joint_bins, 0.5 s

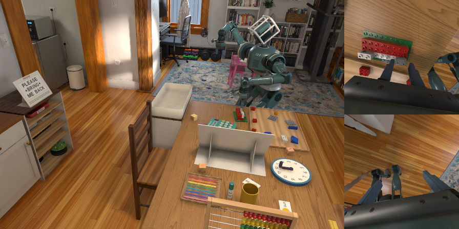R joints -7 129 31 122 -47 85 -136, 321 -266 1055, 0 0 -100, 0 -100 0, 110. L joints 92 67 -101 96 -88 83 4, 448 372 824, -5 -2 -100, -43 -90 4, 38. Torso joints 303. Base. Camera 1613 1900 1768, -30 -82 -49, -94 34 1

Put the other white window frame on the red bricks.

128 128 128 128 128 128 128 255 122 130 125 134 115 115 132 88 128 128 128 128
